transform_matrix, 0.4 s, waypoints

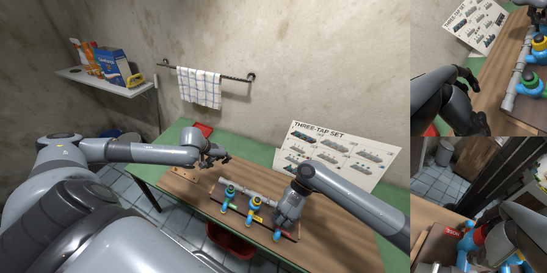R 416 -146 104, 1 1 -100, -97 26 -1, 37, tips 16 20 123, 26 74 125, 6 72 124, -13 40 64. L 462 166 182, 1 0 -100, -81 58 0, 22, tips 18 -20 108, 26 -73 109, 6 -44 75, -13 -40 66. Base. Camera 122 40 702, 63 35 -70, 48 -88 0
right matrix: -0.257 -0.966 0.011 0.416 -0.966 0.257 0.009 -0.146 -0.011 -0.008 -1.000 0.104; gripper: 0.037; thumb: 0.016 0.020 0.123; index: 0.026 0.074 0.125; middle: 0.006 0.072 0.124; ring: -0.013 0.040 0.064
left matrix: -0.583 -0.812 0.007 0.462 -0.812 0.583 0.001 0.166 -0.004 -0.005 -1.000 0.182; gripper: 0.022; thumb: 0.018 -0.020 0.108; index: 0.026 -0.073 0.109; middle: 0.006 -0.044 0.075; ring: -0.013 -0.040 0.066
base: 0.000 0.000 0.000

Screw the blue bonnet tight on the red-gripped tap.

right matrix: -0.857 -0.515 0.020 0.416 -0.515 0.857 0.005 -0.148 -0.020 -0.006 -1.000 0.104; gripper: 0.022; thumb: 0.018 0.037 0.120; index: 0.025 0.065 0.123; middle: 0.006 0.064 0.122; ring: -0.013 0.040 0.060
left matrix: -0.583 -0.812 0.007 0.462 -0.812 0.583 0.001 0.165 -0.005 -0.005 -1.000 0.182; thumb: 0.017 -0.020 0.108; middle: 0.006 -0.044 0.074
